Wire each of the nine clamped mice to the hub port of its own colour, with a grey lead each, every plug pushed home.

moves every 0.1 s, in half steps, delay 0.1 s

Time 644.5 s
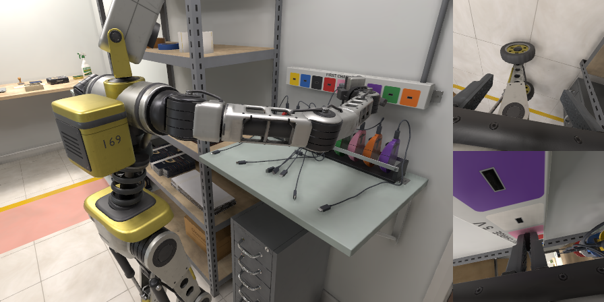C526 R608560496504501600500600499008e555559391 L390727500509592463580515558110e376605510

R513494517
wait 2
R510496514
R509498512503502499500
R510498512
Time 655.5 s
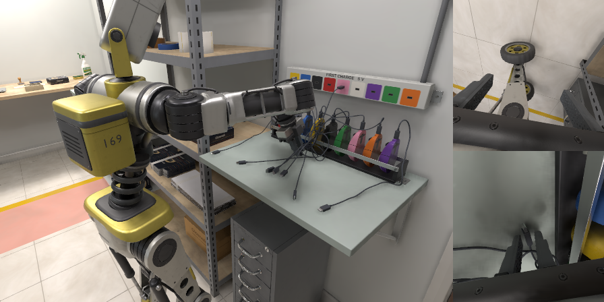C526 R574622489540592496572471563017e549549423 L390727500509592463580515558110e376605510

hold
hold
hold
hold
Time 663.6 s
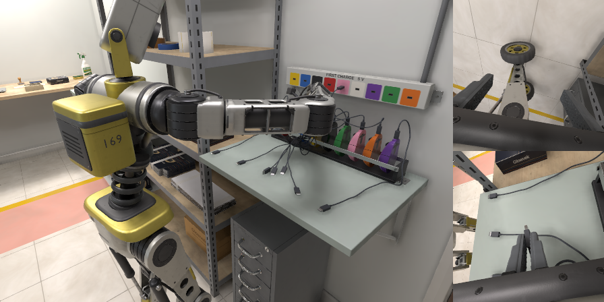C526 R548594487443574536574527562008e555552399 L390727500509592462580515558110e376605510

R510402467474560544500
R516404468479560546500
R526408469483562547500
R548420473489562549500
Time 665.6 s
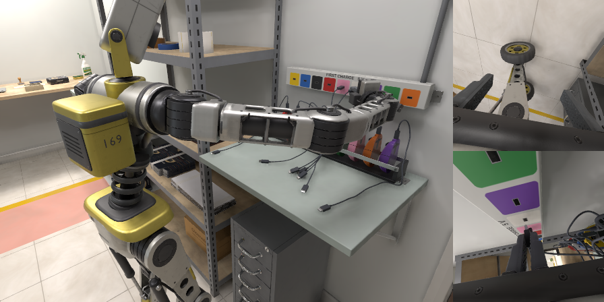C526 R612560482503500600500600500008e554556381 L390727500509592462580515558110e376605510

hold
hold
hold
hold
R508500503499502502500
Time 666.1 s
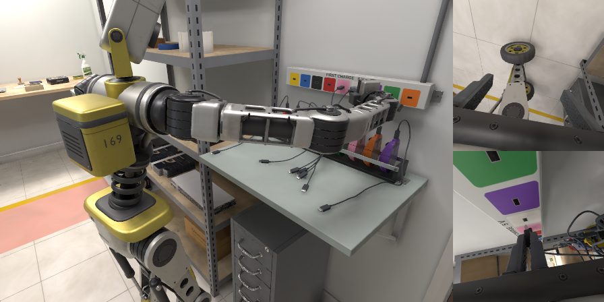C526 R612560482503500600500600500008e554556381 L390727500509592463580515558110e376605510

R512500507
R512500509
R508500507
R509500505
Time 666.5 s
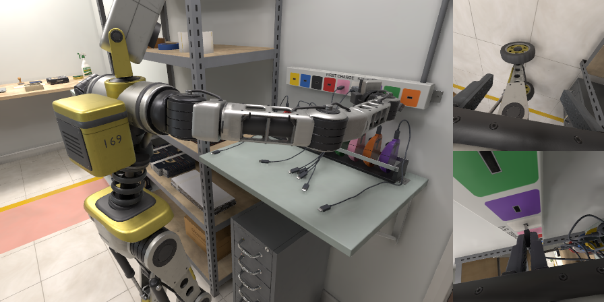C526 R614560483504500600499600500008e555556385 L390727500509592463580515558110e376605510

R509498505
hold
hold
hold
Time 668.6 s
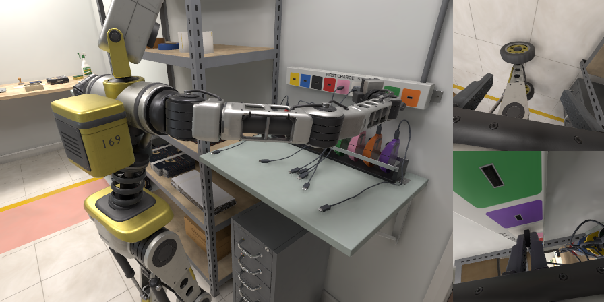C526 R616560484504501600499600500008e555556389 L390727500509592463580515558110e376605510

hold
R520500516
hold
hold
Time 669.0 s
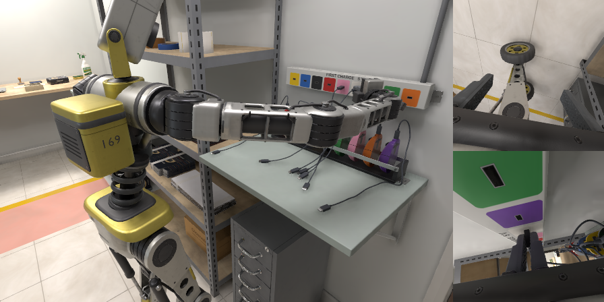C526 R616560484504501600500600499008e555556390 L390727500510592463580515558110e376605510

hold
hold
R522502516502508501500
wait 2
R517500512500506500500
R512500509500504500500
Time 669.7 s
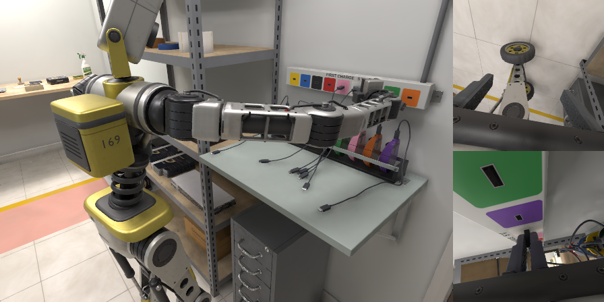C526 R616560484504501600500600499008e555556389 L390727500510592463580515558110e376605510

R505500504502502501500
R499500502502500501500
R496500499
R492500497500498500500
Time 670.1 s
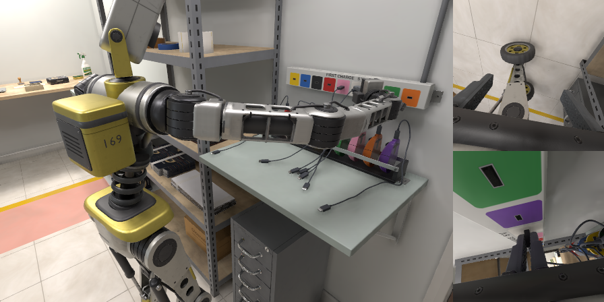C526 R616560484504500600499600500008e555556387 L390727500509592463580515558110e376605510

hold
hold
R496498499
R499500502500498500518
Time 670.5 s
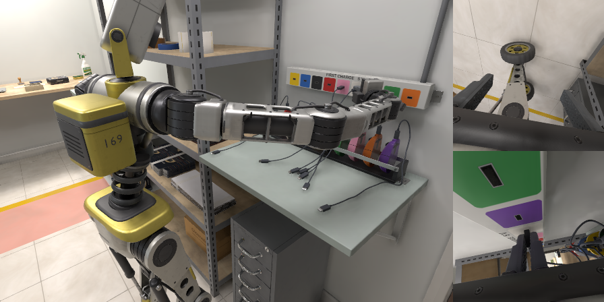C526 R616560484504500600499600500008e555556387 L390727500509592462580515558110e376605510

R499500502500500500500
hold
hold
hold
hold
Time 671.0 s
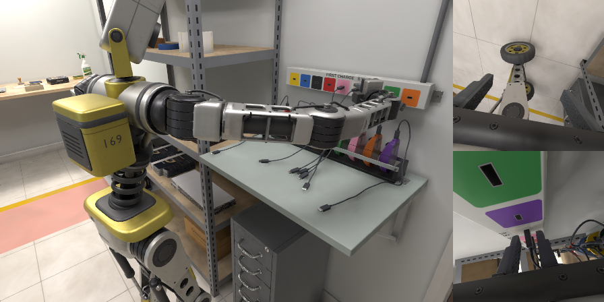C526 R616560485504500600499600500026e555556388 L390727500509592462580515558110e376605510

R498500471
R493502444500502500500
R479508439496510501500
R463514455493520502500
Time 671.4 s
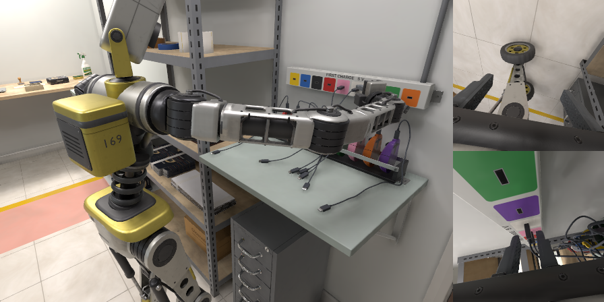C526 R613561474510502600499600498026e553556376 L390727500509592463580515558110e376605510

R457518461493524502500
R460516469493522502540
R471512485493518502540
R479510499493514502540
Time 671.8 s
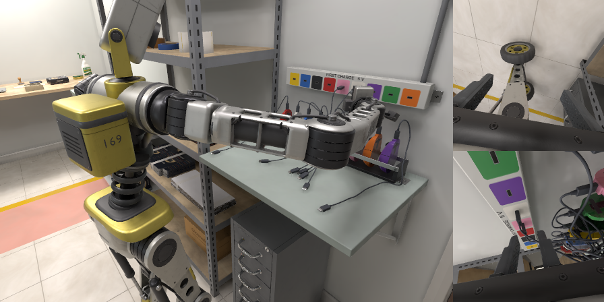C526 R606564469524507597497600494061e547554360 L390727500509592463580515558110e376605510

R482508502495514502519
R484508498496514501500
R482508498496514501500
R484508498496514501500
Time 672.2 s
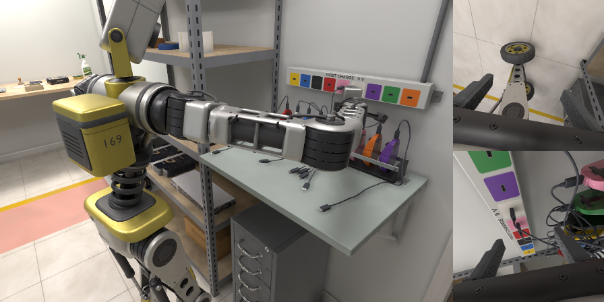C526 R602566469536511593495599490080e546552356 L390727500509592463580515558110e376605510

R482504502496512501500
R483506500496512501500
R484506498497514501500
R484510498495516502500
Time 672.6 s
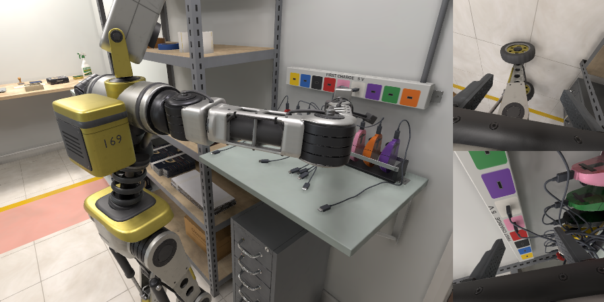C526 R598567469544513589494599488080e545549355 L390727500509592463580515558110e376605510

R477514500492520504500
R458522499489534502500
R443530498484548503500e514486531
R441536498483554505500e531478562
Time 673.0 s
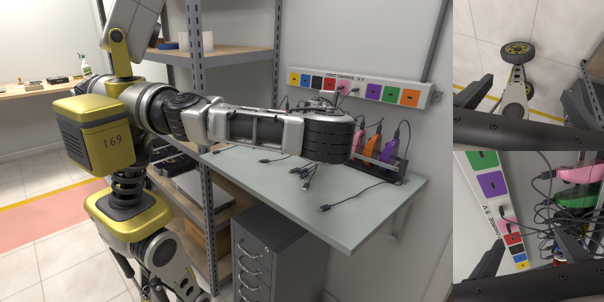C526 R590571468564521574488598482080e546548357 L390727500509592463580515558110e376605510

R449546499484558503500e543476599
R458560499484560503500e544480635
R473562503487550502500e533496625
R492558505491532501500e516508595
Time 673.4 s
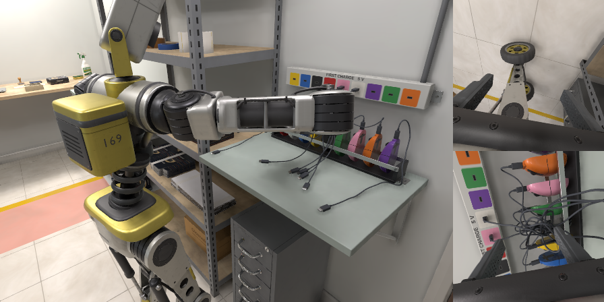C526 R580583468587529540478595478080e554544381 L390727500509592462580515558110e376605510

R501542503496518501500e508514550
Re502508518
hold
R501498503
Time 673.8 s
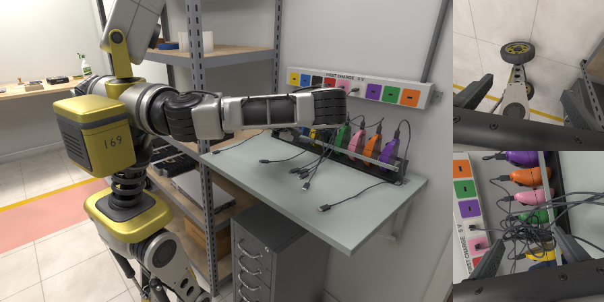C526 R581588469590530532476595478080e555546388 L390727500509592463580515558110e375605511

hold
hold
hold
R490490503495510507500
R481480506490522516500
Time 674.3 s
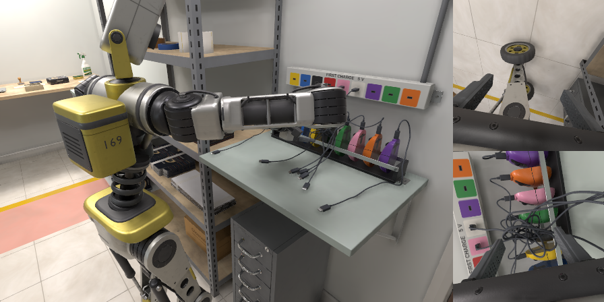C526 R580588469590533529473594477080e555545389 L390727500509592463580515558110e375605511

R480470514485534522500
R482466521482540527500
R487470523485534524500
R493480519489524517500
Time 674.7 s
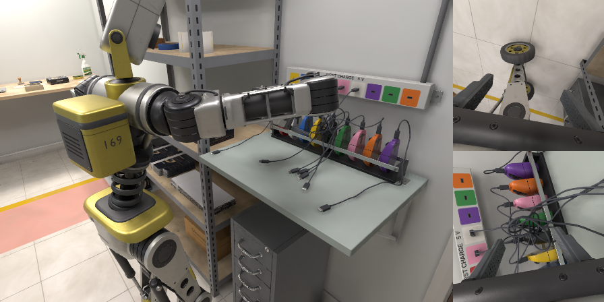C526 R576581473586550502452584477080e554540405 L390727500509592462580515558110e375605511

R498490510495514509500
R501496504
hold
hold
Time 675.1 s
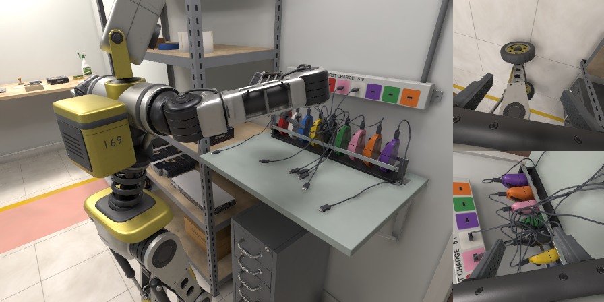C526 R576580474584554495447582478080e553539409 L390727500509592463580515558110e375605511

R503502486499484502500
R506502472501468503500e512492419
R511502464504450501500
R513504464504434501500
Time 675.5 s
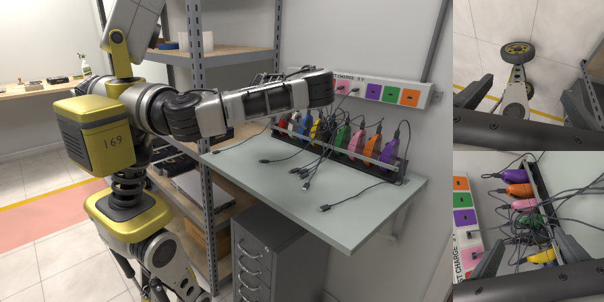C526 R577580469583554514452581467080e555539394 L390727500509592462580515558110e376605510

R517504466504428499500
R520502469506432496500
R522500474505448493500
R519500482505464493500
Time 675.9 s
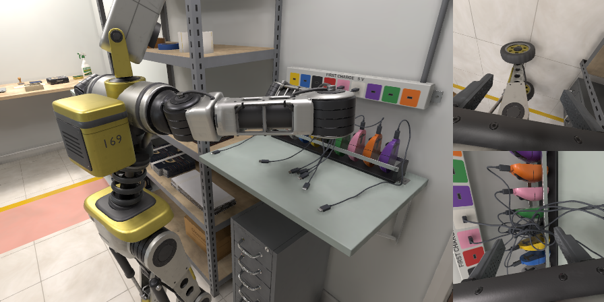C526 R582580462568551553474584452080e548546362 L390727500509592463580515558110e376605510

R512502491503482497500
hold
R502500501500500500500
hold
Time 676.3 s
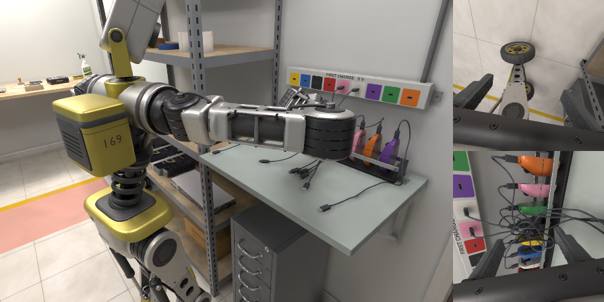C526 R583581461564550559480585451080e546547357 L390727500509592462580515558110e376605510

R503500499499498502500
R510502497497488508500
R517504495496476516500
R518504496496470522500
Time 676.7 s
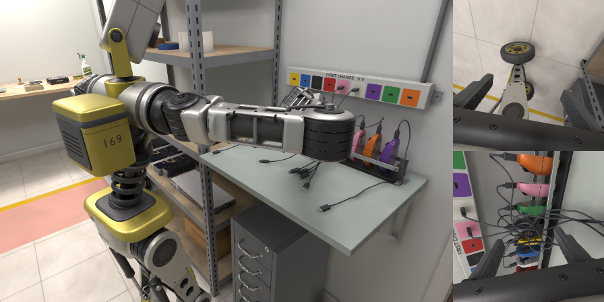C526 R585581461555554563479582447080e545548355 L390727500509592463580515558110e376605510

R518502498496466524500
R515502499495464526500
R515502499495462526500
R516502502495460526500
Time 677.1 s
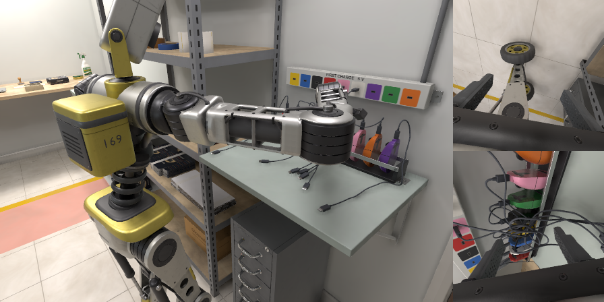C526 R590582460522566572480575438080e545547355 L390727500509592463580515558110e376605510

R514502503497460526500
R513502505499458527500e528502553
R515500505499456527500e531502573
R518502504498458529500
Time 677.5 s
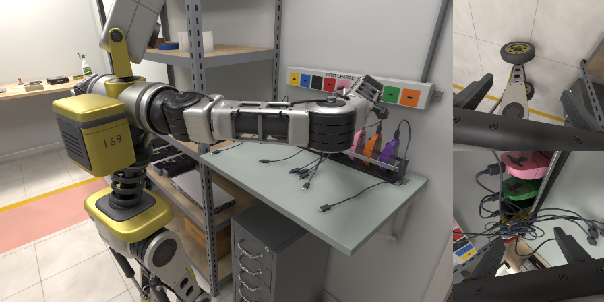C526 R593582461489568572484571431080e551546367 L390727500509592462580515558110e376605510

R519498505500464523500
R519500505500472517500
R513500500500484511500
hold
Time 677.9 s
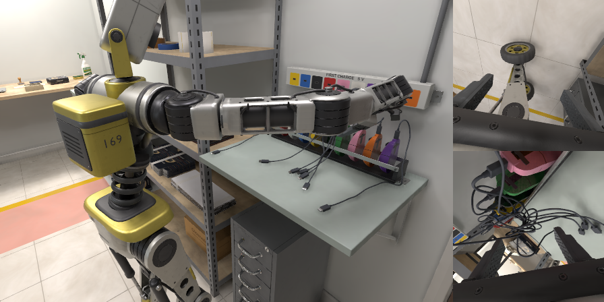C526 R596582462464564567490569428080e555547386 L390727500509592462580515558110e376605510

hold
hold
R481500482497502501460
R460500464494506506460
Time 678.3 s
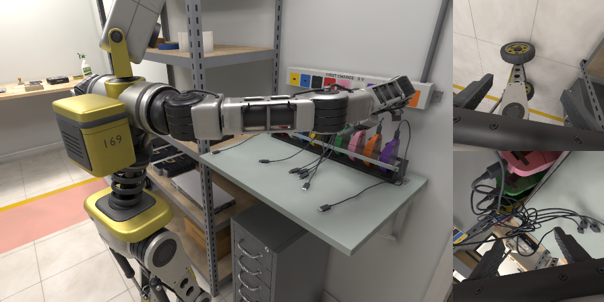C526 R593582459464565567488568428048e555547383 L390727500509592462580515558110e376605510

R454500458481522523462
R457502465467536539500
R463506474458544546500
R467508480455548548500
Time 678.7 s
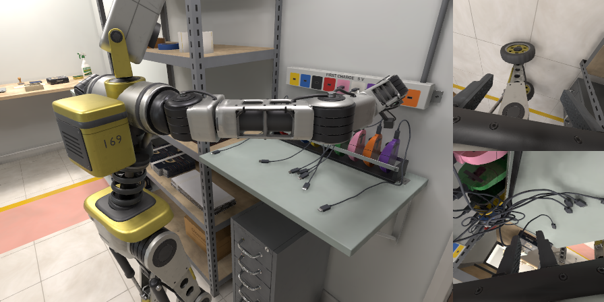C526 R584583452463571560451540422025e552546371 L390727500509592462580515558110e376605510

R468512482456550546500
R469514485455550543500
R470516489455552541500e499486497
R470518494454554539500e500488500
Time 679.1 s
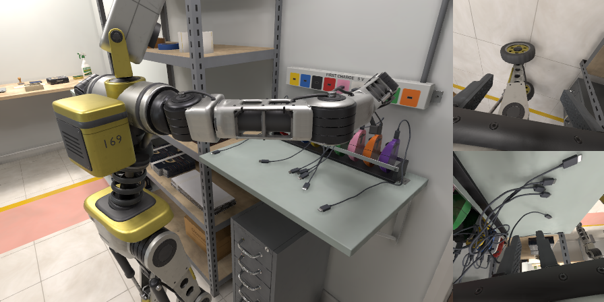C526 R578586449460577550421500438025e551544369 L390727500509592463580515558110e376605510

R472520496453554536500e499496502
R471524498454554534500e502494507
R472524501452556532500
R473524503453558530500
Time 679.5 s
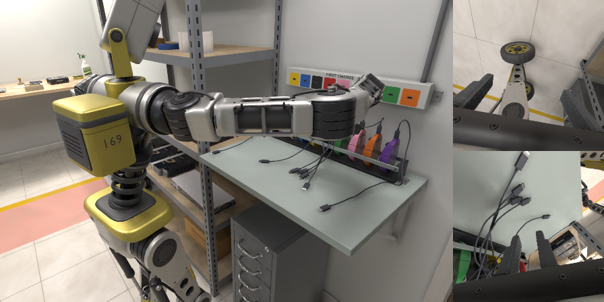C526 R572590449459582539409463481025e551543370 L390727500509592463580515558110e376605510

R475528504452560527500
R475528504453560525500
R475526504451560523500
R475526504452560521500
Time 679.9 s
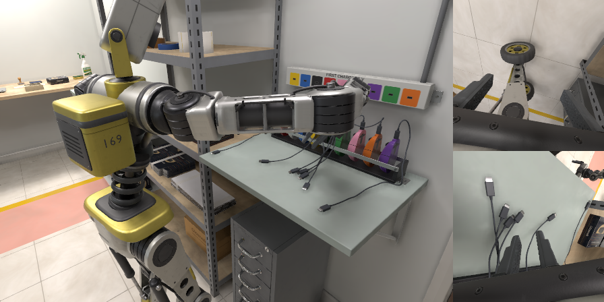C526 R567596450458586527422450537025e552542374 L390727500509592463580515558110e376605510

R477526504451562518500e504484525
R479528505452562515500
R481528506451562512500
R483532506452564510500
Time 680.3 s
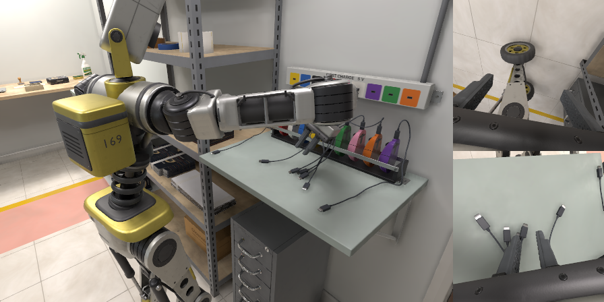C526 R561604451457589512461469587025e553540380 L390727500509592463580515558110e376605510

R488536509453562506500
R496542511456558505500
R506544517469540504500
R515542518485520501500
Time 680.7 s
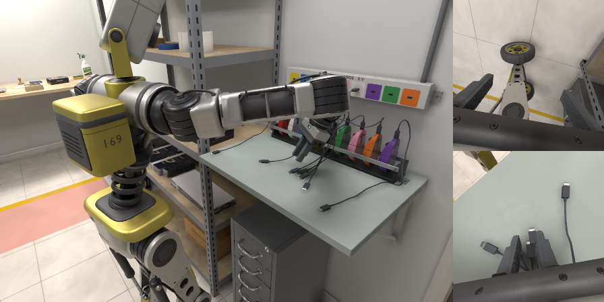C526 R561613454457590503496495600025e555540390 L390727500509592462580515558110e376605510

R511526510496508501500
hold
hold
hold
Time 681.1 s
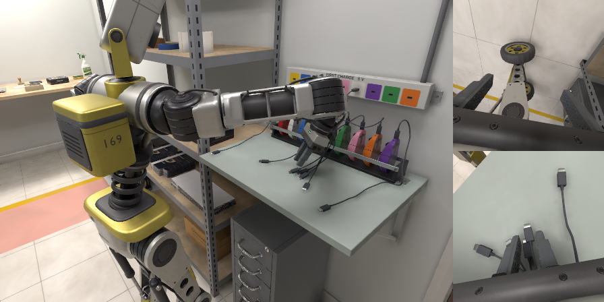C526 R562615455457590503498496600025e555542392 L390727500509592463580515558110e376605510

R498510499501498498500
R496518501501496498500
R494524500500496500500
R494524500500496500500
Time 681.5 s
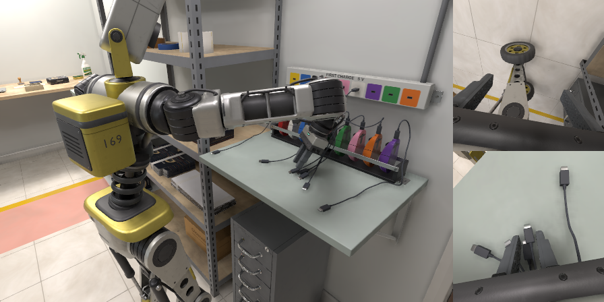C526 R561619455457590502495496600025e555543393 L390727500509592463580515558110e376605510

R494522500
R494518500
R496510501
R498504499
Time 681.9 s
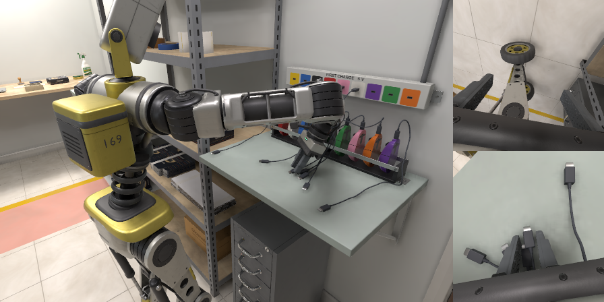C526 R560622455457590502495496600025e555545393 L390727500509592463580515558110e376605510

hold
R500500500500500500475
hold
hold
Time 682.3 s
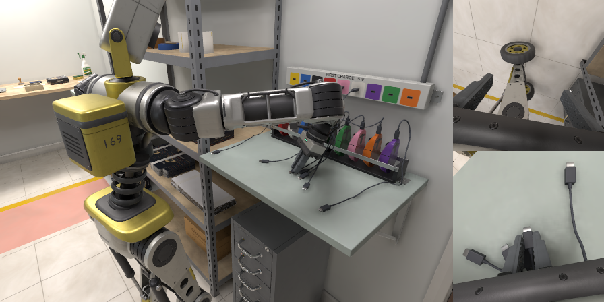C526 R560622455457590502495496600015e555545393 L390727500509592463580515558110e376605510

hold
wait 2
R500472500
R499438504503494499500
R492410510513476492500
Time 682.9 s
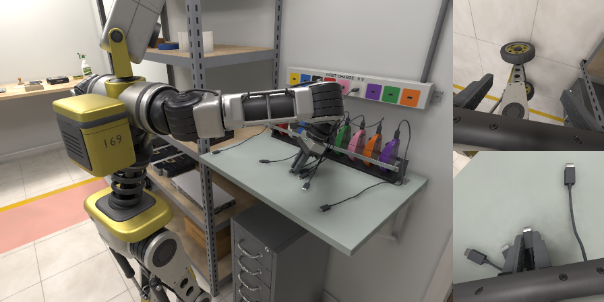C526 R560618455457590502494495600015e555542392 L390727500509592462580515558110e376605510

R487398519524456485500
R484404522533442480500
R484420522534434476500e492472474
R484428520534428472500e492472480
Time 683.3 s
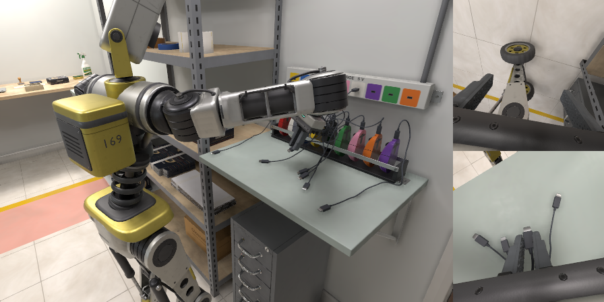C526 R557597459468594507459479589015e554535386 L390727500509592463580515558110e376605510

R485430522532428471500e494478487
R483432524525428471500e493478489
R485432524522428468500e494476498
R485432529521426467500e494476504
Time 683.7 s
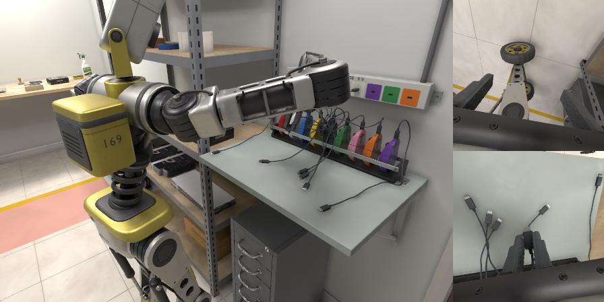C526 R553580464486598516411480541015e552530384 L390727500509592463580515558110e376605510

R488436534517426466500e495476515
R492442544514426462500e494474528
R495448554512428462500e494474534
R499460561508428460500e493476542
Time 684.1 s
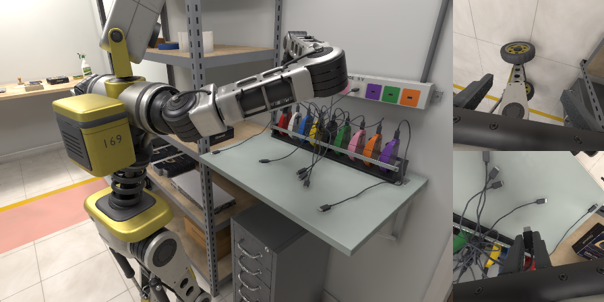C526 R551567473502597523401506485015e551525389 L390727500509592462580515558110e376605510

R504468565504428459500e493480549
R508478571501428458500e492482552
R511486574499428457500e491486554
R514492573496430454500e490492556
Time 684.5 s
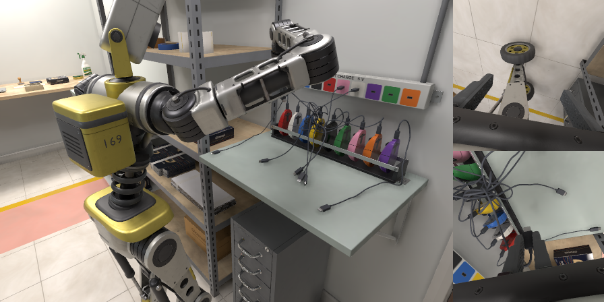C526 R552562487516594529424531442015e549521401 L390727500509592463580515558110e376605510

R514492573492432452500e487492555
R512492572488432451500e483490558
R511490574485434452500e481492557
R511490574484436451500e477492558
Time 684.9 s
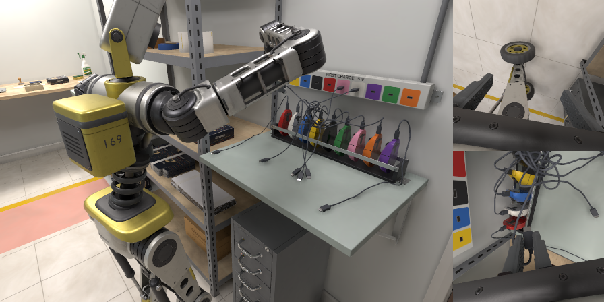C526 R555560503532588535477543413015e545519414 L390727500509592463580515558110e376605510

R511492568481440453500e477494551
R508494541488462468500
R503498514
hold
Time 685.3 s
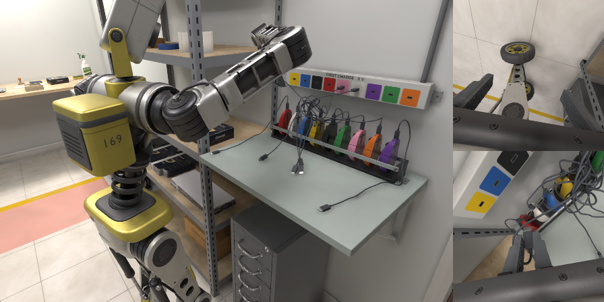C526 R557559515543581539520534408015e542518421 L390727500509592462580515558110e376605510

hold
hold
hold
hold
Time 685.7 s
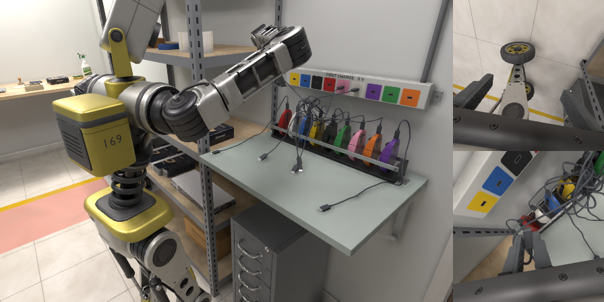C526 R557559514543581539519534408015e542518421 L390727500509592462580515558110e376605510

hold
hold
hold
hold
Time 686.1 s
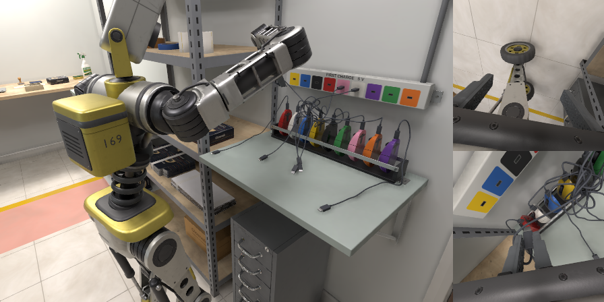C526 R557559514543581539519534408015e542518421 L390727500509592463580515558110e376605510

R500494489489514494500
R501490479479532488500
R499488478471542485500
R502488482469546485500
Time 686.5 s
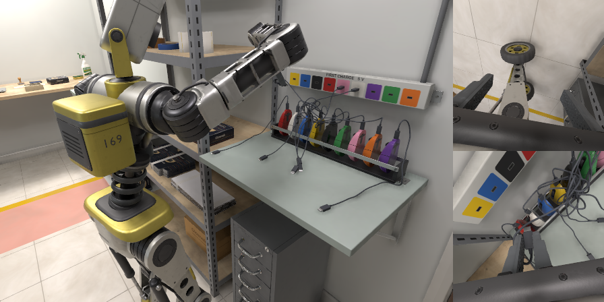C526 R557557511554582519502521402015e536515429 L390727500509592463580515558110e376605510

R505490487468548482500
R505492491470542478500
R505492504475516470500
R507494515483488464500e470498525
